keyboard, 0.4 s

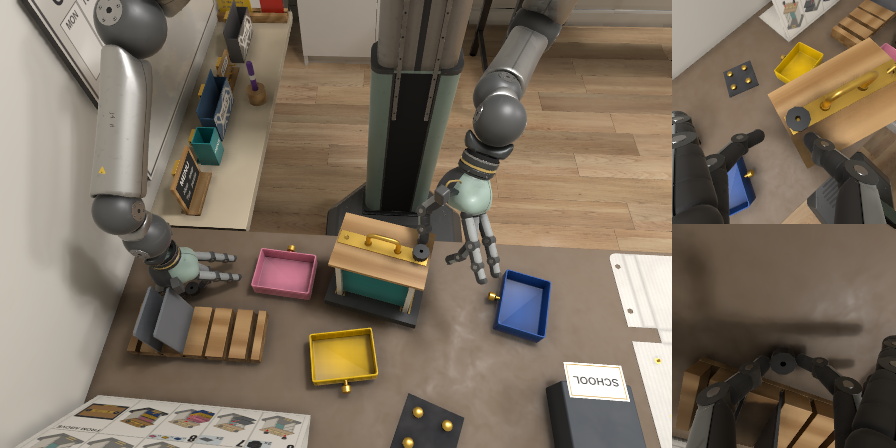R -343 856 352, 0 100 1, 92 0 40, 28, tips 0 -25 145, 23 103 129, 0 21 147, -23 99 133. L 158 677 350, -32 81 -49, -65 20 74, 44, tips 0 32 145, 23 -101 131, 0 -30 147, -23 -102 129. Base. Camera 1661, -3 86 51, 100 3 0

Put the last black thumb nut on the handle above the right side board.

R> f4 x20 thumb 0 14 -7 index 0 -5 4 middle 0 -26 -13 ring 0 -5 5 L> x1
